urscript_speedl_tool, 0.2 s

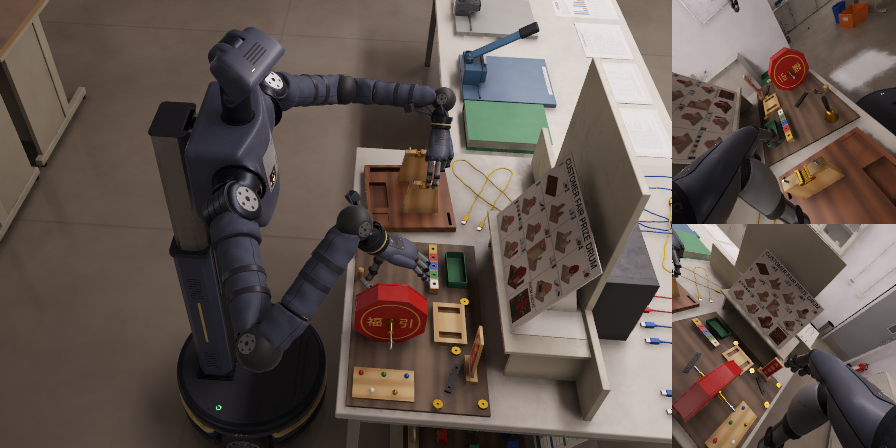R 154 1127 922, 0 100 0, 98 0 19, 96, tips 15 -12 123, 21 106 124, 4 106 125, -13 107 122, -28 104 102. L 311 1336 1496, -7 100 1, 0 -1 100, 96, tips 15 12 123, 24 -106 124, 6 -107 125, -10 -40 66, -21 -39 59. Base. Camera 1535, 1 73 69, 100 -2 0

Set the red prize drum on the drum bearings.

speedl(in_tool([0.000, 0.000, 0.000, 0.00, 0.00, 0.00]), a=5) # right
rq_move(0) # right
set_thumb([0.000, 0.000, 0.000]) # right
set_index([0.000, 0.000, 0.000]) # right
set_middle([0.000, 0.000, 0.000]) # right
set_ring([0.000, 0.000, 0.000]) # right
set_little([0.000, 0.000, 0.000]) # right
speedl(in_tool([0.027, -0.086, -0.020, 0.00, 0.00, 0.00]), a=5) # left
rq_move(27) # left
set_thumb([0.000, -0.056, 0.005]) # left
set_index([0.000, 0.042, 0.006]) # left
set_middle([0.001, 0.057, 0.002]) # left
set_ring([0.000, 0.000, 0.000]) # left
set_little([0.000, 0.000, 0.000]) # left
set_base([0.000, 0.000, 0.00])
